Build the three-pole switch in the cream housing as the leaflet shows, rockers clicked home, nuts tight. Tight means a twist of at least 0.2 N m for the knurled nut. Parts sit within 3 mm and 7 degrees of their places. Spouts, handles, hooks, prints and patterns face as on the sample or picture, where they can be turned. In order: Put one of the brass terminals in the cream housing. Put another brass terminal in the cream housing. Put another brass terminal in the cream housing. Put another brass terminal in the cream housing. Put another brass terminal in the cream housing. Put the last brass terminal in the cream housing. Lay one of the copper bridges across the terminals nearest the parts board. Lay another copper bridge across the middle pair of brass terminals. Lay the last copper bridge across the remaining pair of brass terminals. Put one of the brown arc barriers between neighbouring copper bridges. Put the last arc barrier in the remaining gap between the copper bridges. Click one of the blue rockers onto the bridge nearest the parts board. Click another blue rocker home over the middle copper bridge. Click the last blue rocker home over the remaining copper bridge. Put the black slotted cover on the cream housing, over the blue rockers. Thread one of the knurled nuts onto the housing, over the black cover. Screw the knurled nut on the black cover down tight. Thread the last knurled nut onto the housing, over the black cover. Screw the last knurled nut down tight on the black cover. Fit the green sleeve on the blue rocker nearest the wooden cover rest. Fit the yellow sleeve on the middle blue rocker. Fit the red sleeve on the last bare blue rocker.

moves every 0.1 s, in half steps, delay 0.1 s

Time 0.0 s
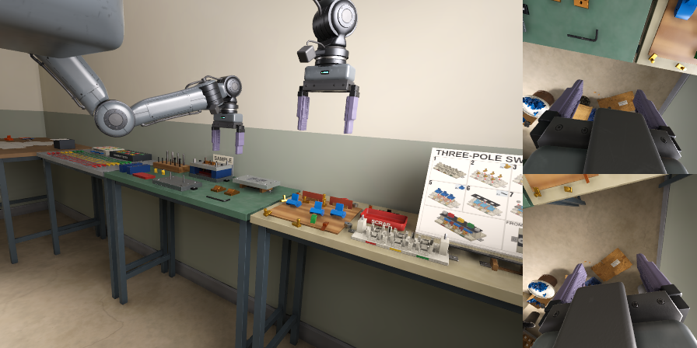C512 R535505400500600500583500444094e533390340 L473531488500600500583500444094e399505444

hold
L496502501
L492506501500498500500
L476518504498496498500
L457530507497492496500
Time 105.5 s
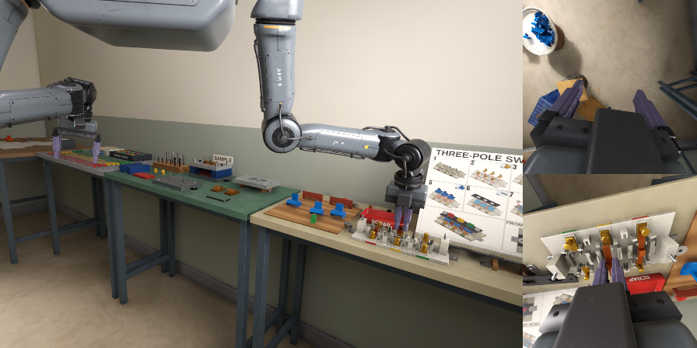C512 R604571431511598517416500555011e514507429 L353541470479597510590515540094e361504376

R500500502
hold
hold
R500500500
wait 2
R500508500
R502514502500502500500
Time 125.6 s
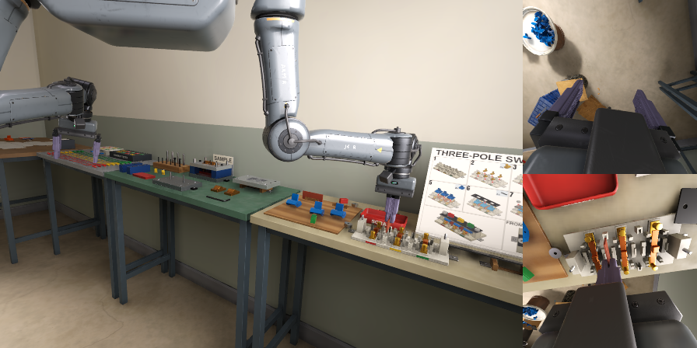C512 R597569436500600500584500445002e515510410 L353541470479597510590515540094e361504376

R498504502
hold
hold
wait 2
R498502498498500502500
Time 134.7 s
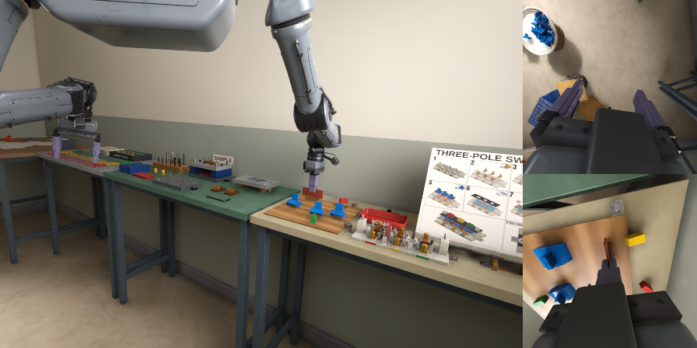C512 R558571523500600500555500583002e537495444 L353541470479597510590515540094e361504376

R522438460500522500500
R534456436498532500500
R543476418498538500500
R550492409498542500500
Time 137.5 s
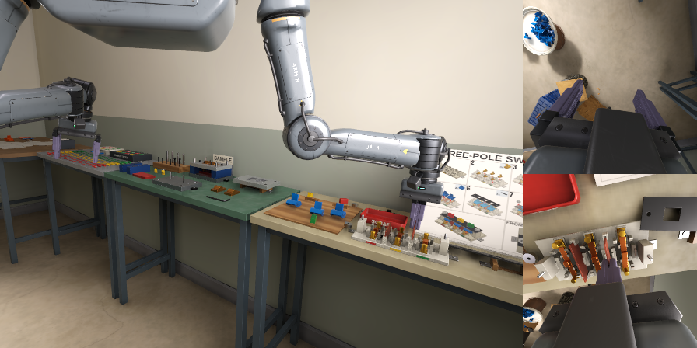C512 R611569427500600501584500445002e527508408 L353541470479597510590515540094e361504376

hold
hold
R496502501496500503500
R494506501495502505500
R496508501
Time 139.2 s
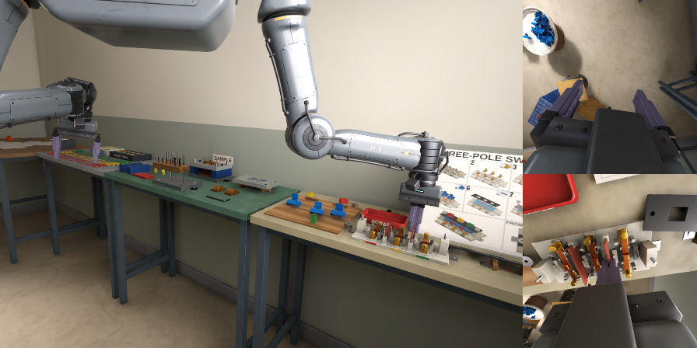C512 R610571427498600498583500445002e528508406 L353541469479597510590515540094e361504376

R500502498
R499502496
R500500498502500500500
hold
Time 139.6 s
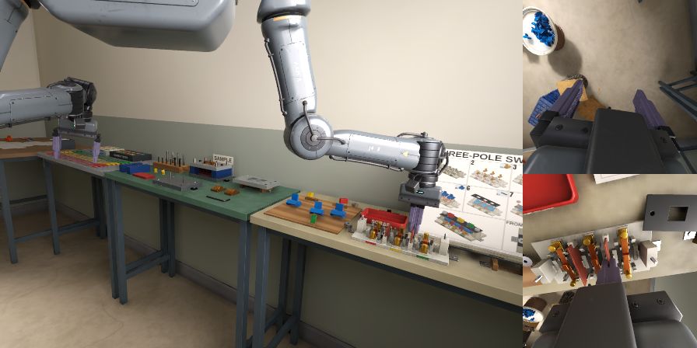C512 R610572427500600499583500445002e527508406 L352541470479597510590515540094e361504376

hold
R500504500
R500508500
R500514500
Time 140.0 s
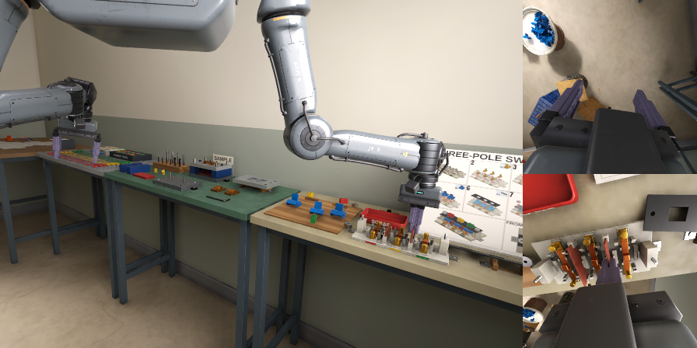C512 R610572427500600500583500445002e527508406 L353541470479597510590515540094e361504376

R500518500
R500514500
R500508500500500500510
hold
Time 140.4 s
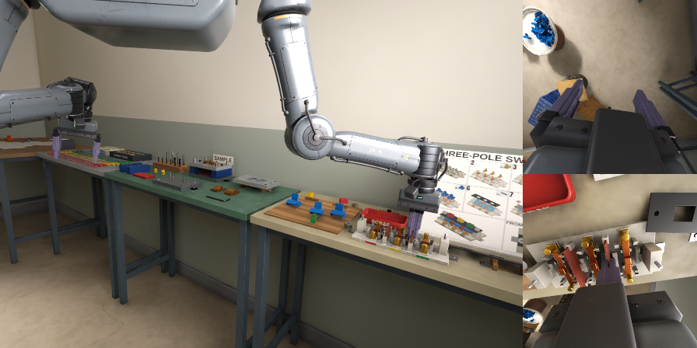C512 R610576427500600500583500444002e528508404 L352541469479597510590515540094e361504376

hold
hold
hold
R500502500
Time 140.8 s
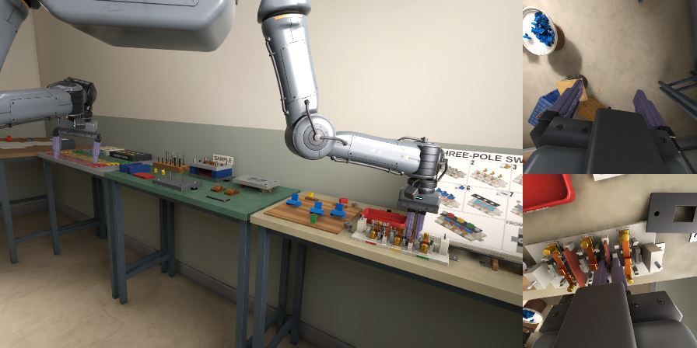C512 R610576427500600500583500444012e528508404 L353541470479597510590515540094e361504376

hold
hold
hold
R500494500 L500496500
R500482500e500482500 L500482500e500482500
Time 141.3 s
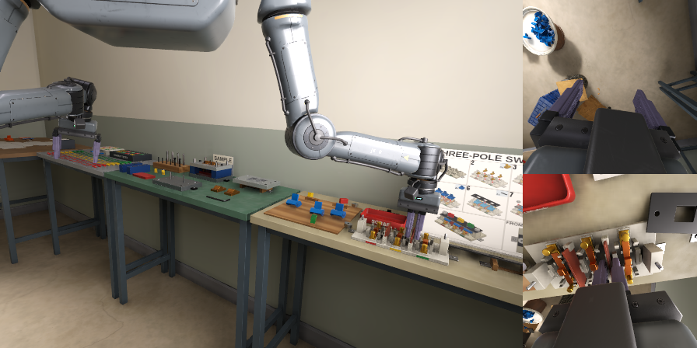C512 R610576427500600500583500444012e528508404 L353541470479597510590515540094e361504376

R500466500e500464500 L500466500e500464500
R500456500e500458502 L500456500e500456500
R500452500e499460504 L500454500e498460502
R500454500e499460504 L500454500e498460502
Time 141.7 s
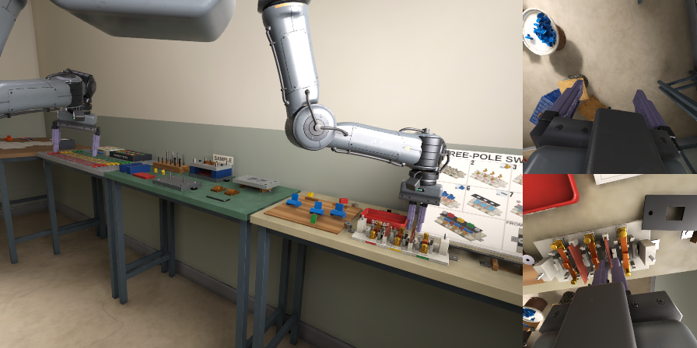C512 R610569427500600500583500444012e528502404 L353534469479597510590515540094e361498376

R500464502e502460500 L500462500e500460500
R500480500e503464493 L500478500e502466498
hold
hold
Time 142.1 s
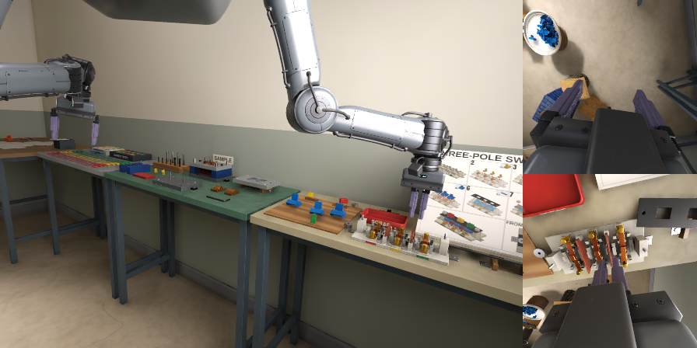C512 R610561427500600500583500445012e528493404 L353526470479597510590515540094e361490376

hold
hold
L500500500
R498500502500500500528
R493500509
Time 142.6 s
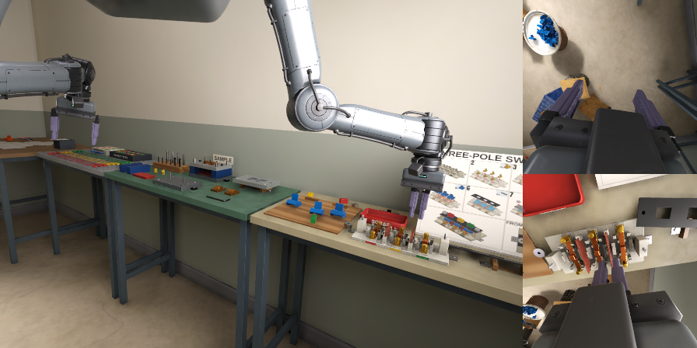C512 R610561427500600500583500445012e528493404 L353526470479597510590515540094e361489376

R484502525496500503500
R469504548494500503500
R458504566494500503500
R447506575493500505500
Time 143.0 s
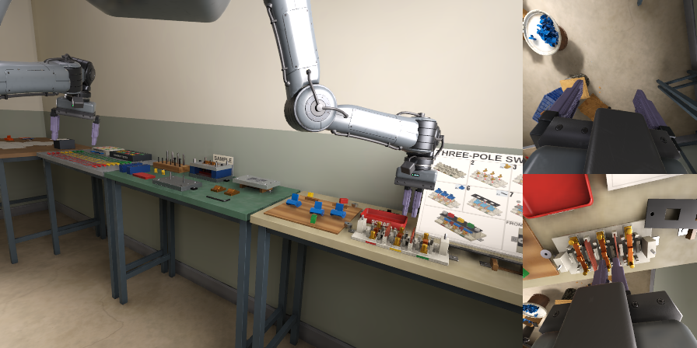C512 R607561433499600498583500445012e527494405 L353526469479597510590515540094e361489376

R446508582493500505500
R447508584493500505500
R446506582493500505500
R445506584493500505500
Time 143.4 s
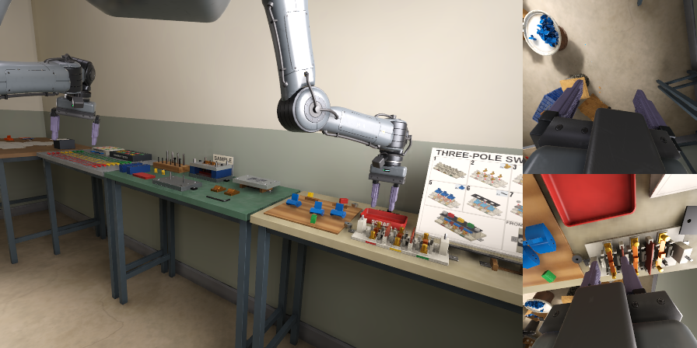C512 R595563450495600492583500444040e524494409 L353526470479597510590515540094e361489376

R445506584493500505500
R446506582493500505500
R450508577493500505500
R455508570495498505500
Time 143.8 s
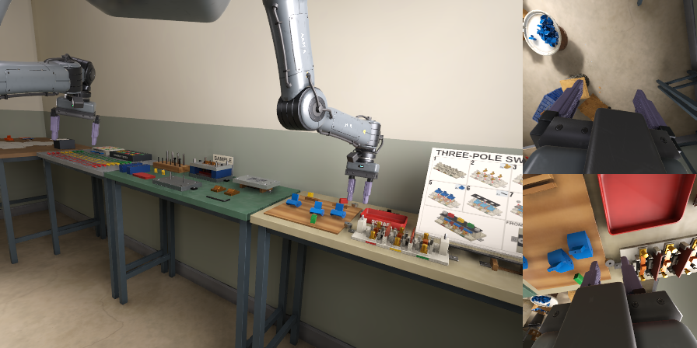C512 R583565469491599486583499444040e525493416 L353526470479597510590515540094e361489376

R466506552497500505500
R480506530496500503500
R492508513
R496508503
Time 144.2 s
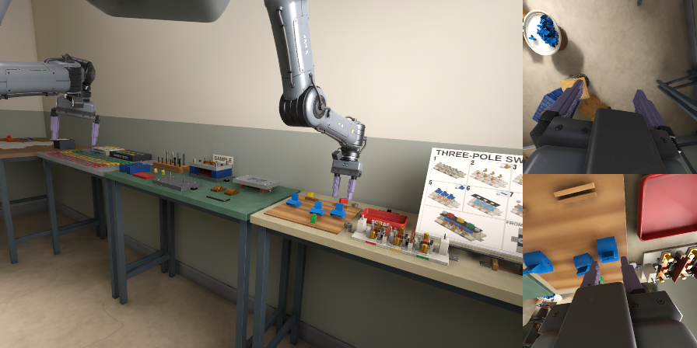C512 R575566481488598482583500445040e527491424 L353526470479597510590515540094e361489376

hold
R500502498
hold
hold
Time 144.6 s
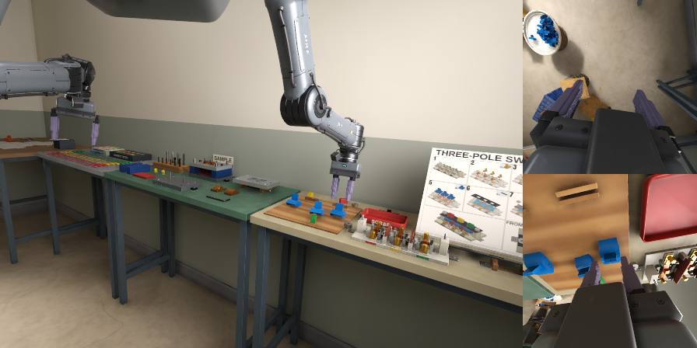C512 R574567481488598482584500445040e527491424 L353526470479597510590515540094e361489376

R502504502
R502508502502500502500
R502518498
R499528494500500500500
R497532494
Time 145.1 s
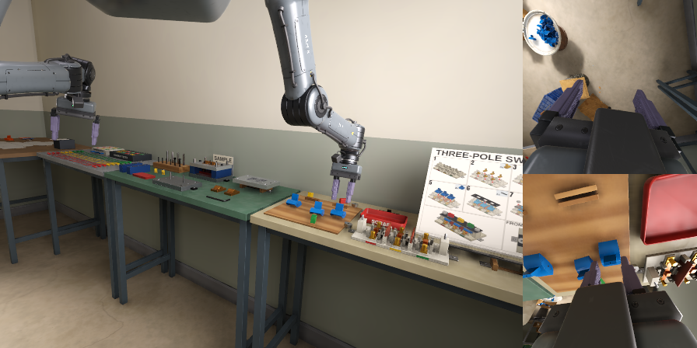C512 R575570481488598483583501445040e528491424 L353526470479597510590515540094e361489376

R497530494
R497520496
R498510498
R498504500
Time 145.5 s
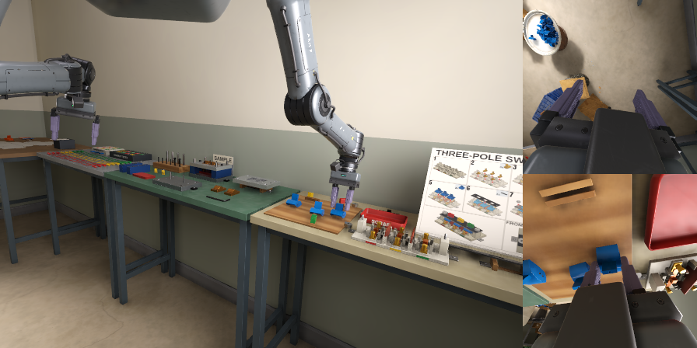C512 R574576480488598482583500445040e529490424 L353526469479597510590515540094e361489376

hold
R500500500500500500460
R500500500
hold
hold
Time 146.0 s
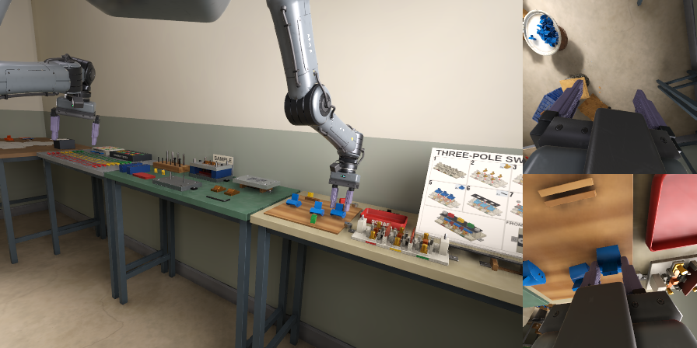C512 R574576480488598482583500445040e529490424 L353526470479597510590515540094e361489376

hold
hold
hold
hold
R500494500
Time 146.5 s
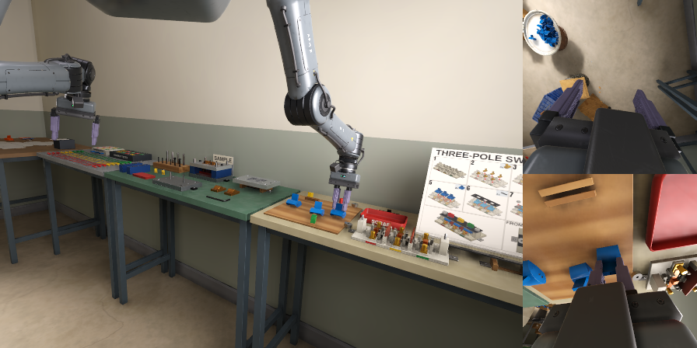C512 R574576480488598482583500445024e529490424 L353526470479597510590515540094e361489376

R500484500
R500464500
R500446500
R500438498
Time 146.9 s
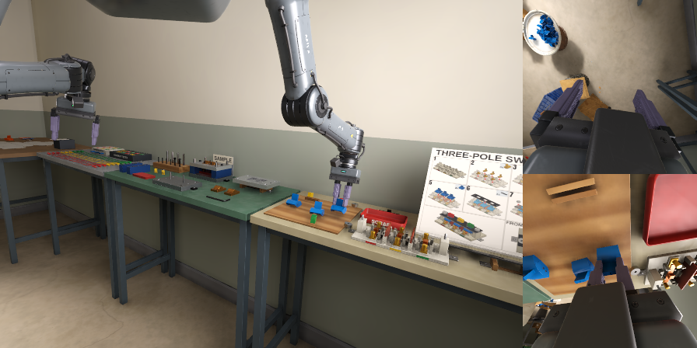C512 R574570480488598482584500445024e527491423 L353526469479597510590515540094e361489376

R501436496500500500500
R509448480502500498500
R516466463506500497500
R526484437507500495500
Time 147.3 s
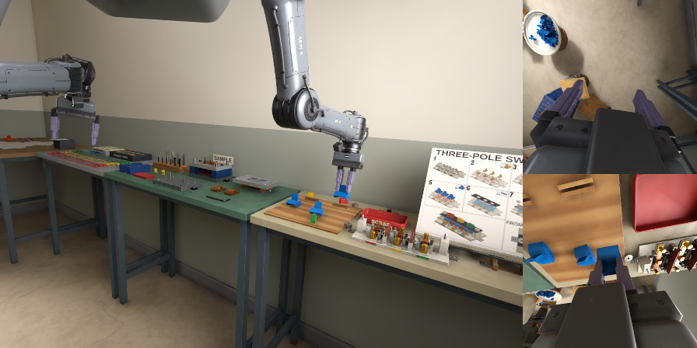C512 R575558477489598484583500445024e522493421 L353526470479597510590515540094e361489376

R533496418509500492500
R538500409511500492500
R540500406511500492500
R538500409511500492500
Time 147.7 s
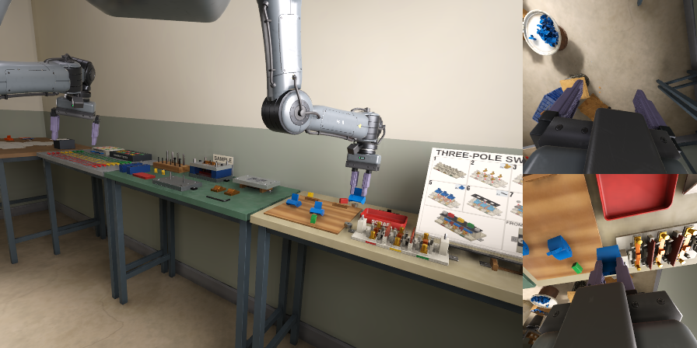C512 R583557458494600492583500445024e515495412 L353526469479597510590515540094e361489376

R535504415511500492500
R528516437507500493500
R520528458505500495500
R509538480
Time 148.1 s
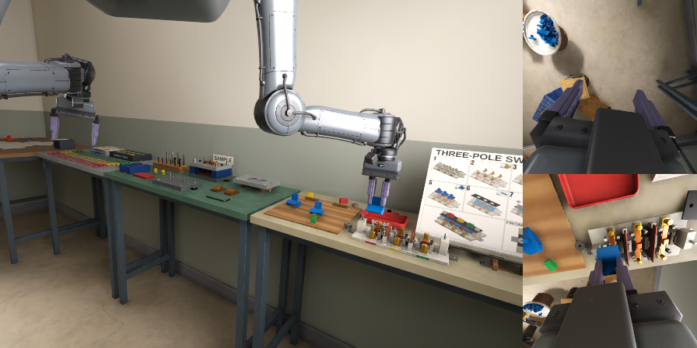C512 R590559442500600499583500445024e511496406 L353526469479597510590515540094e361489376

R501542494
R500530500
R500516500
R500508502
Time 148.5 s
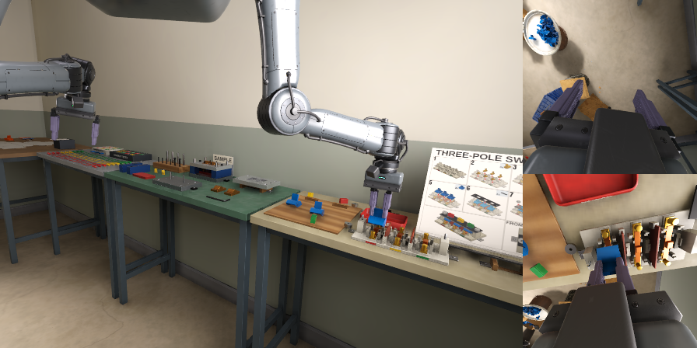C512 R591566440500600500583500445024e513496402 L353526469479597510590515540094e361489376

R500506500
R500504500
hold
hold
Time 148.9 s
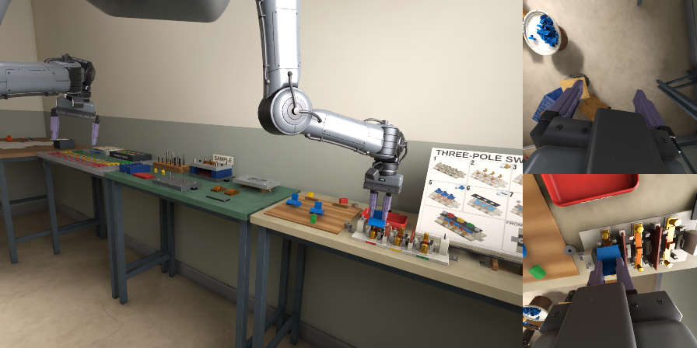C512 R591568440500600500583500445024e513496402 L353526470479597510590515540094e361489376

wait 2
R498506502502500498500e505498491
R497514505
R496516501502500500500
R500512500
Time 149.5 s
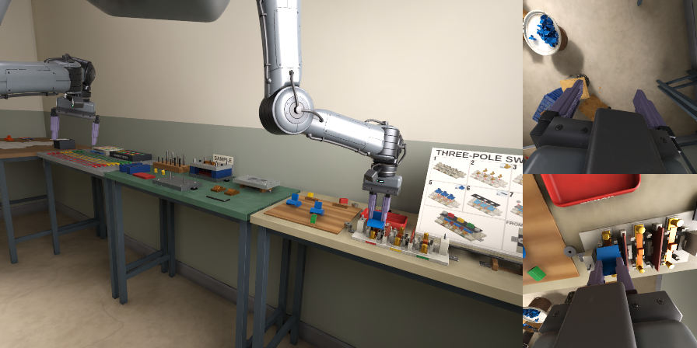C512 R590569441501600500583499445024e514495400 L353526469479597510590515540094e361489376

R506506497
R509504494
R506506497
R498506500
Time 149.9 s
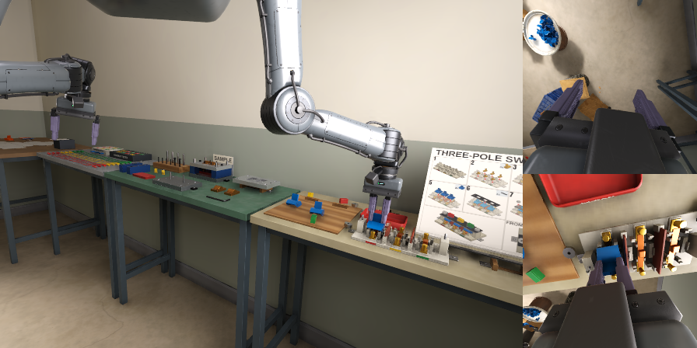C512 R591570441500600501583501445024e515495401 L353526470479597510590515540094e361489376

hold
hold
hold
R500504500
R498508500
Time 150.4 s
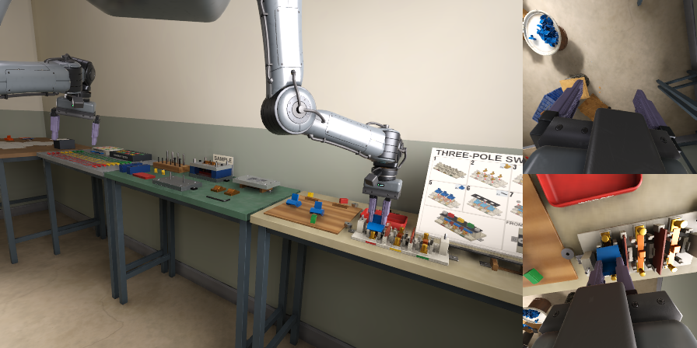C512 R591571441501600501583500445024e515495400 L353526470479597510590515540094e361489376

R498514500
R498520498
R496524499
R496528499
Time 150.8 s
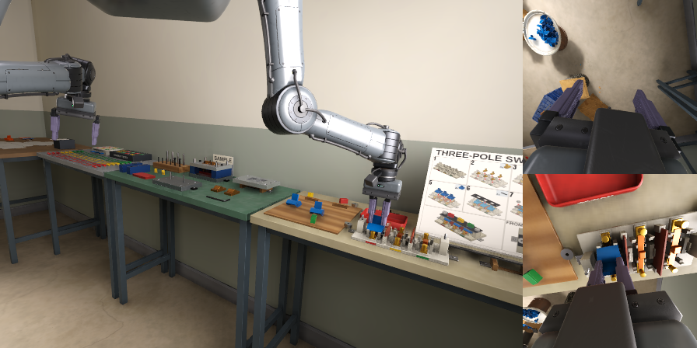C512 R591572441501600501584500445024e515495399 L353526470479597510590515540094e361489376

hold
R496526499
R496520499
R498512500
R498504500
R500498500
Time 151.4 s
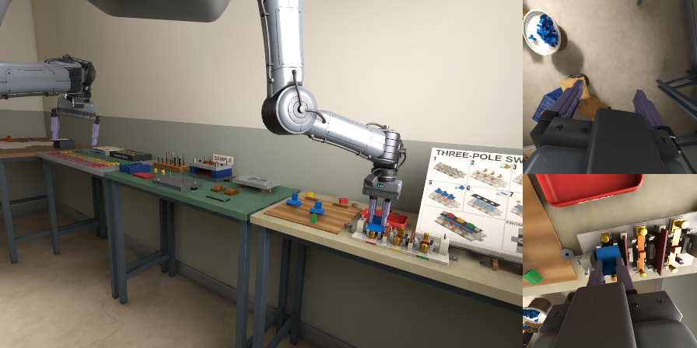C512 R591572441501600501584500445024e515495399 L353526469479597510590515540094e361489375

R500496500
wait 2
R500498500
R500500500500502500510
hold
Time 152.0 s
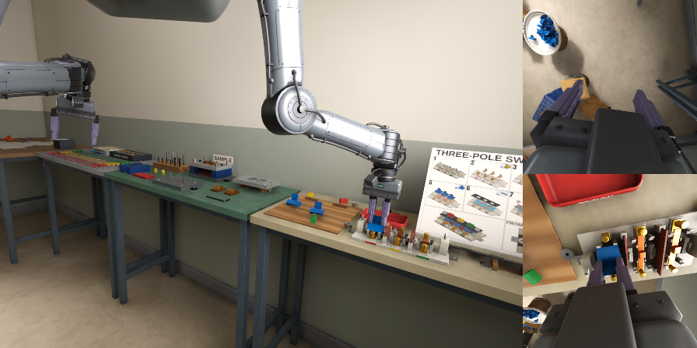C512 R591572441501600501584500445024e515495399 L353526470479597510590515540094e361489376

hold
hold
hold
R500492500
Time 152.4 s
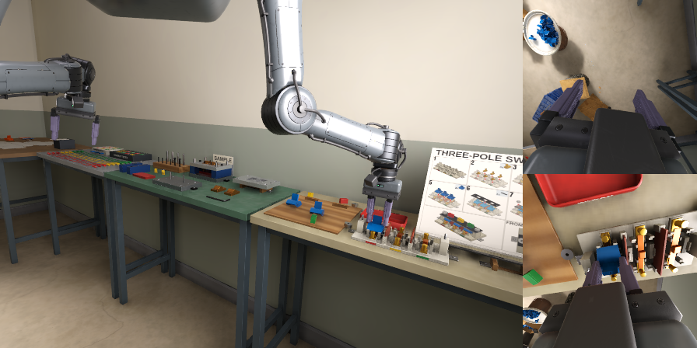C512 R591572441501600501583500444034e515495399 L353526470479597510590515540094e361489376

R500482500500500500489
R498464502
R495452507500504500500
R483460523496522503500
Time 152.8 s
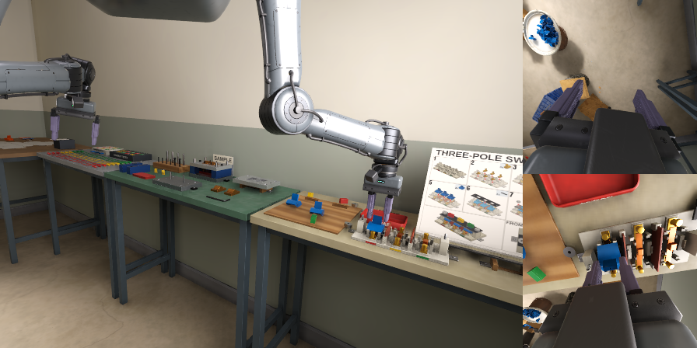C512 R590567441501600501583500444034e513496401 L353526469479597510590515540094e361489376

R468476540492542503500
R451490563490560504500
R438498577488572502500
R433500584488574500500
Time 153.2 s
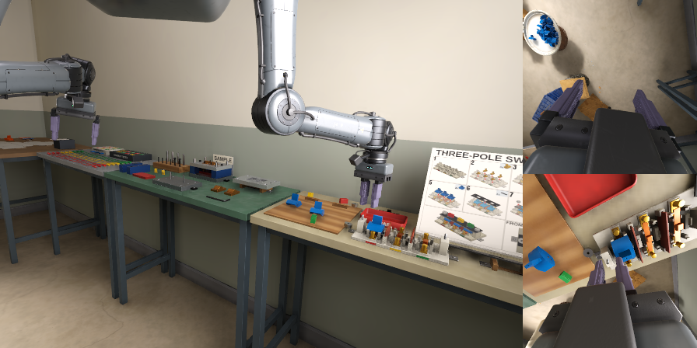C512 R584561449499600496563498422023e510496404 L353526469479597510590515540094e361489376

R433502584488574500500
R433504584486576498500
R435508584485576496500
R438520579485572494500
